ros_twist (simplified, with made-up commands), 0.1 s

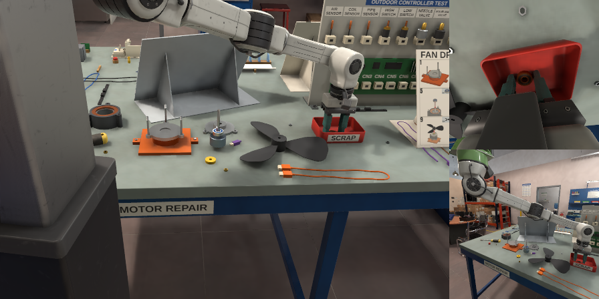R 756 -486 898, 0 0 -100, 22 -98 0, 40. Base. Camera -401 -248 1479, 86 8 -51, 11 -99 4

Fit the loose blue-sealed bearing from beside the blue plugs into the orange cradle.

twist: {linear: {x: 0.000, y: 0.000, z: 0.070}, angular: {x: 0.00, y: 0.00, z: 0.00}}
gripper: {position: 0.046}
cmd_vel: {linear: {x: 0.000, y: 0.000}, angular: {z: 0.00}}
